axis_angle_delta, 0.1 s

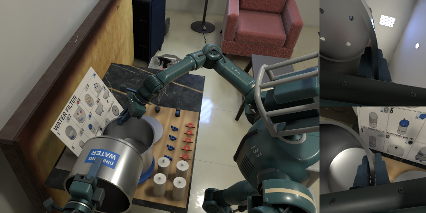R 625 -89 985, 57 34 -75, 51 -86 -1, 10. L 569 254 1176, 0 -100 0, 0 0 100, 7. Base. Camera 333 682 1836, 12 -72 -69, -98 -20 3

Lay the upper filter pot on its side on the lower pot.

right position: 0.2 0.1 -1.3; rotation: 0.73 0.67 0.15 3.4; gripper: 0.0
left position: -0.1 0.0 0.2; rotation: -1.00 -0.06 0.00 0.6; gripper: 0.0
base: 0.0 0.0 0.0
